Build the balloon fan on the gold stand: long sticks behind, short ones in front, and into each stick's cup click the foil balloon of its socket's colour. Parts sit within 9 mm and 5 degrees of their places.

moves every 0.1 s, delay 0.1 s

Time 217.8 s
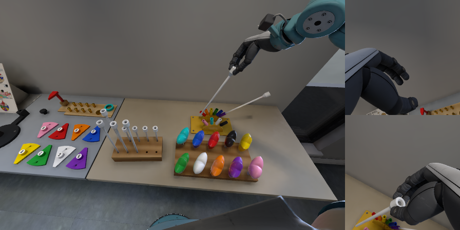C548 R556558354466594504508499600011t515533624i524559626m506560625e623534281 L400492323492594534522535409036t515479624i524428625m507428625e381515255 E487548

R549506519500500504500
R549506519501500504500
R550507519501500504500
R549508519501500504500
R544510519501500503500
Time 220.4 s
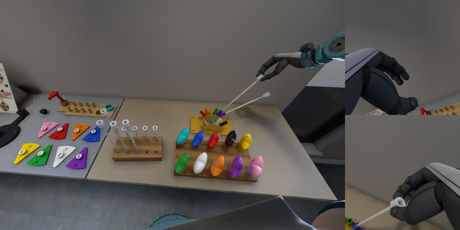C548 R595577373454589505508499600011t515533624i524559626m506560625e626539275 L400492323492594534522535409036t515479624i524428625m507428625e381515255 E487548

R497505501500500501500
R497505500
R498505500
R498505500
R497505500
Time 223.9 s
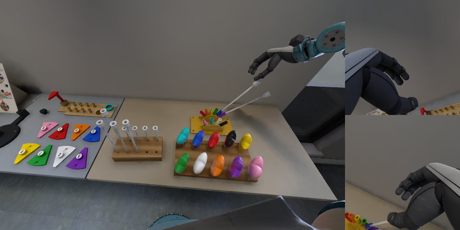C548 R580570367459591504508499600035t515522624i524572626m507572626e627538274 L400492323492594534522535409036t515479624i524428625m507428625e381515255 E487548

R448498481500499495500
R447499481499500496500e490495520
R447499481499500496500
R448498481499500495500
R448499481499500495500
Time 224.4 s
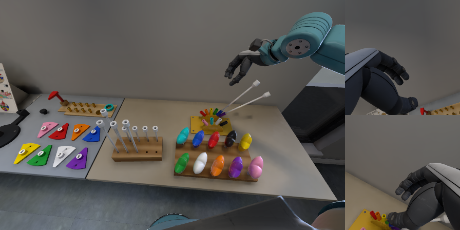C548 R552569356468595504508499600035t515522624i524572626m507572626e623537282 L400492323492594534522535409036t515479624i524428625m507428625e381515255 E487548

R448499481499500495500
R448499481499500495500
R448498481499500495500
R448498481499500495500e456489535
R448498481499500495500e453488532
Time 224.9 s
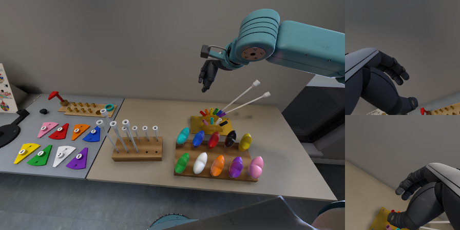C548 R524568346477597502508499600035t515522624i524572626m507572626e606535300 L400492323492594534522535409036t515479624i524428625m507428625e381515255 E487548

R448499481499500495500e447489529
R448498481499499495500e444487524
R448498481499499495500
R447498480500500495500
R448499480500500495500
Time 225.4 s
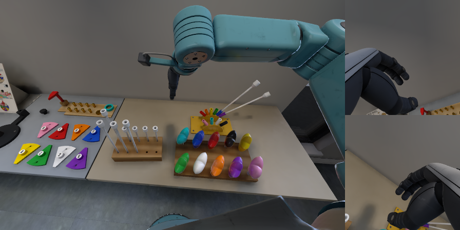C548 R496568335487599501507500600035t515522624i524572626m507572626e577528315 L400492323492594534522535409036t515479624i524428625m507428625e381515255 E487548

R448498480499500495500e439482501 Le500500500
R448499481499500495500e440478494
R449501481500499496500e441482489
R451504481500499496500e445485485
R459508485500500496500e453493485
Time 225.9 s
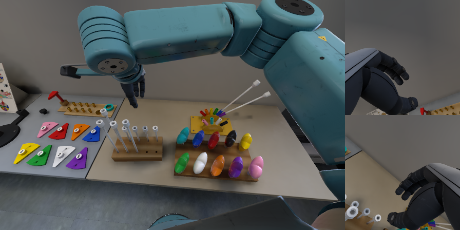C548 R469567325496600500507500600035t515522624i524572626m507572626e544519314 L400492323492594534522535409036t515479624i524428625m507428625e381515255 E487548

R470514489e466502489
R483519494500500499500e481513496
R494518498e491516501
R499513500
hold
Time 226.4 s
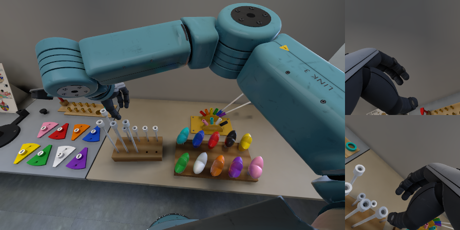C548 R458576320500600500508500600035t515522624i524572626m507572626e528522310 L400492323492594534522535409036t515479624i524428625m507428625e381516255 E487548

R500502499
hold
hold
R501505500
R501513500
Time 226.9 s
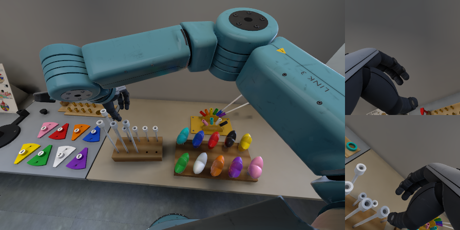C548 R458577320500600500508500600035t515522624i524572626m507572626e528523310 L400493323492594534522535409036t515479624i524428625m507428625e381516255 E487548

R500521500
R500525499499499500500
R501523499e499521503
R501519500500500500500e501520503
R500512500e499513501
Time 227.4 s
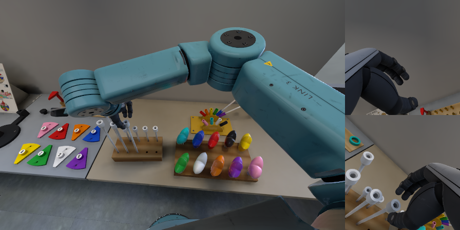C548 R458588320500600499507501600035t515522624i524572626m507572626e528530311 L400492323492594534522535409036t515479624i524428625m507428625e381515255 E487548

R500505500
hold
Rt501500500i500498499m500499499
Rt501505500i500494499m500494499
Ri500494500m500495500
Rm500496500
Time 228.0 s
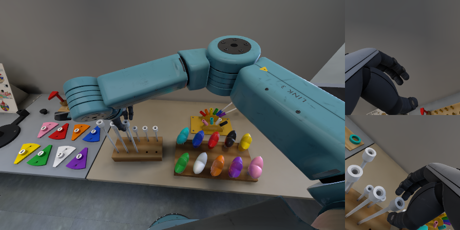C548 R458590320500600500507500600033t515522624i524570625m507571625e528534312 L400492323492594534522535409036t515479624i524428625m507428625e381515255 E487548

Rt500504500i500496500m500496500
Rt499504500i500495500m500495500
Ri500495500
Rt500504500i500495500m500495500
Rt500504500i500495500m500495500
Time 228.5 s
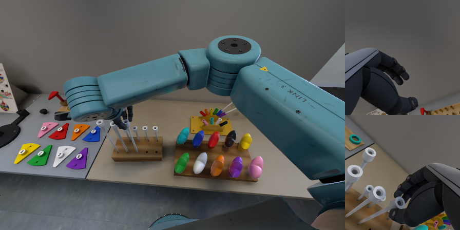C548 R458590320500600500507500600018t515529624i524562626m507563625e528534312 L400492323492594534522535409036t515479624i524428625m507428625e381515255 E487548

Rt500499500i500499500m500495500
Rt500504499i499498499m500499499
Rt501511497i499496498m499497498
Rt502516496i499494498m499496498
R500494500t501511497i499495498m500496498
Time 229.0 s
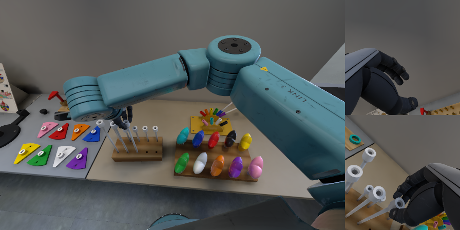C548 R458590320500600500507500600015t515530624i524560625m506560625e528533312 L400492323492594534522535409036t515479624i524428625m507428625e381515255 E487548

R500483500t501511497i499494498m500495498
R500473500
R500467500i499494498
R507467502e508479500
R517469505499500500500t502511497m500494498e519473502 Le500500500
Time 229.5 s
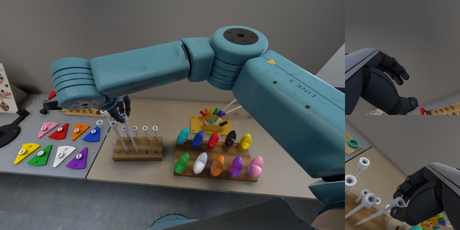C548 R458580320500600500507501600013t515532624i524559625m506560625e528529311 L400492323492594534522535409036t515479624i524428625m507428625e381515255 E487548

R530472508497500500500t502512497i498493499e533473505
R542475511496500501500i498493498e544475506
R549479514496500501500t502513496m499494497e553479505
R551482516497500501500t502515495i499492497m499493497e555486503
R550484518498500501500e554495501
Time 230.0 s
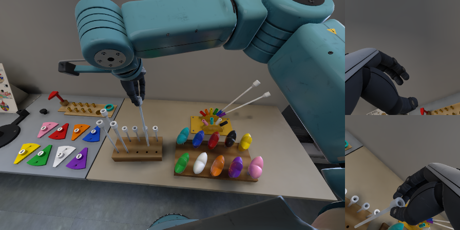C548 R476565325498600495507505600012t515532624i523559625m506560625e547515313 L400492323492594534522535409036t515479624i524428625m507428625e381515255 E487548

R549484522499501502500e554499498
R548486525500501503500e554501494
R547486526501500503500
R547488526502500502500
R547489527502500502500
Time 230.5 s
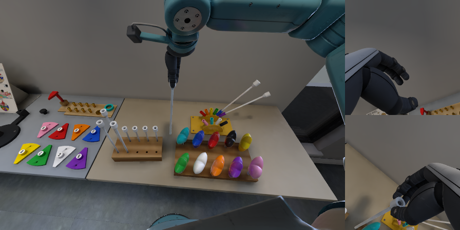C548 R502557337494600494507506600011t514533624i524559625m506559625e576515312 L400492323492594534522535409036t515479624i524428625m507428625e381515255 E487548

R548492527502500503500
R549495527502501502500
R549497526502501502500
R549499526502500502500
R549500526502500501500
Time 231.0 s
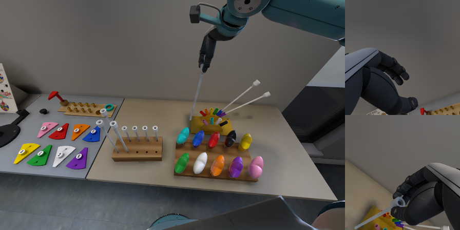C548 R528553351489599498507503600011t514533624i524559625m506559625e599521303 L400492323492594534522535409036t515479624i524428625m507428625e381515255 E487548

R549500526502500501500
R549500525502500502500
R549501525
R548503525501501502500e515505485
R545506524502501502500
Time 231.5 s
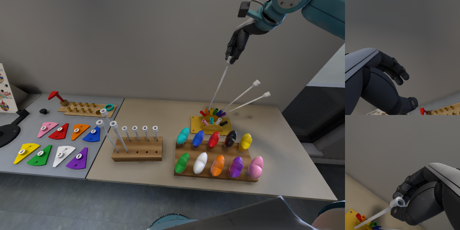C548 R554553365486599500507501600011t514533624i524559625m506559625e612528294 L400492323492594534522535409036t515479624i524428625m507428625e381515255 E487548

R536511520502500501500
R525517514
R513519509
R503519504
R499513500501500501500
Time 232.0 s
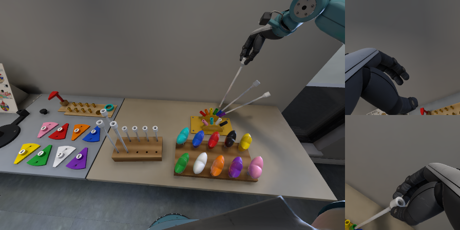C548 R571560375484599502507499600011t514533624i524559625m506559625e616531290 L400492323492594534522535409036t515479624i524428625m507428625e381515255 E487548

R499506499
R500501500
hold
R499500500
R499501501
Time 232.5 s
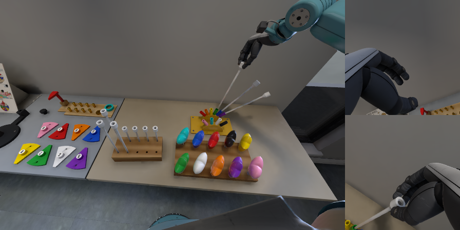C548 R571564375483598503507498600011t514533624i524559625m506559625e617533290 L400492323492594534522535409036t515479624i524428625m507428625e381515255 E487548

R498503502i498491497
R498505503
R499505502
R499505500
R499506500
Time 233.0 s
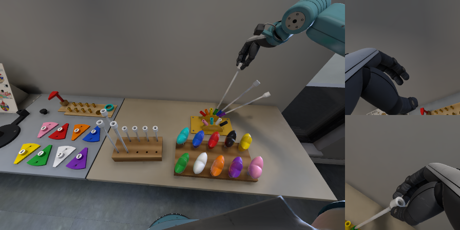C548 R570565376483598503507498600011t514533624i524559625m506559625e616533290 L400492323492594534522535409036t515479624i524428625m507428625e381515255 E487548

R499506500
R499505500
R499505499
R500506498
R500506498
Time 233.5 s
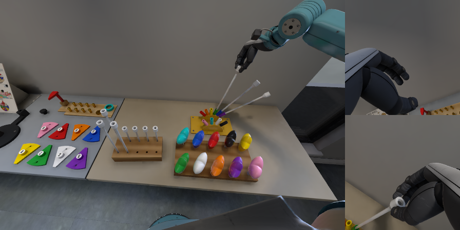C548 R569568376483598503507498600011t514533624i524559625m506559625e616534290 L400492323492594534522535409036t515479624i524428625m507428625e381515255 E487548

R500505498501500500500
R499505498
R499505498
R499506499
R500506499
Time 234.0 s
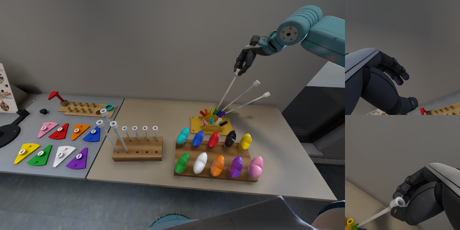C548 R569571375483598504507497600011t514533624i524559625m506559625e617535289 L400492323492594534522535409036t515479624i524428625m507428625e381515255 E487548

R500506500
R499505500
R499505500
R499506500501500500500
R499506500
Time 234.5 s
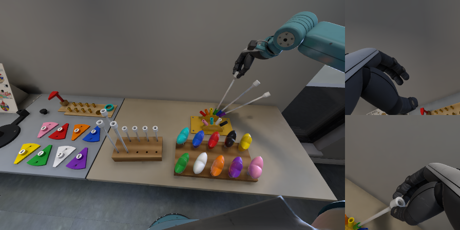C548 R569574375483598504507497600011t514533624i524559625m506559625e618536289 L400492323492594534522535409036t515479624i524428625m507428625e381515255 E487548

R499505500
hold
R500503500
R500500500
hold
hold
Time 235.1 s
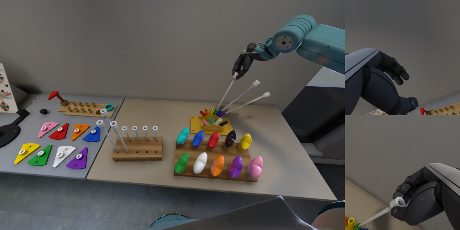C548 R569575375483598505507497600011t514533624i525559625m506559625e618536289 L400492323492594534522535409036t515479624i524428625m507428625e381515255 E487548

hold
Rt504513496i497490497
hold
Rt502508498i498494498m500496499
Rt500502500i500499500m500499500
Rt499500500i501501500m500501500
